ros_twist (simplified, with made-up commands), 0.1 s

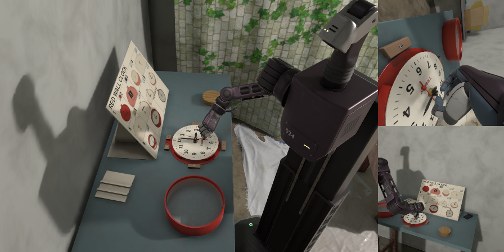R 137 -420 62, 41 -44 -80, 71 70 -2, 5, tips 14 27 90, 15 53 91, 6 36 62, -8 34 55, -18 33 49. Base. Camera 756 319 1092, -42 -56 -72, -81 59 1

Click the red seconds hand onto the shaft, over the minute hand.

twist: {linear: {x: -0.005, y: 0.015, z: -0.018}, angular: {x: 0.55, y: 0.52, z: 0.11}}
gripper: {position: 0.006}
thumb: {thumb_x: 0.000, thumb_y: 0.000, thumb_z: 0.000}
index: {index_x: 0.000, index_y: 0.000, index_z: 0.000}
middle: {middle_x: 0.000, middle_y: 0.000, middle_z: 0.000}
ring: {ring_x: 0.000, ring_y: 0.000, ring_z: 0.000}
little: {little_x: 0.000, little_y: 0.000, little_z: 0.000}
cmd_vel: {linear: {x: 0.000, y: 0.000}, angular: {z: 0.00}}
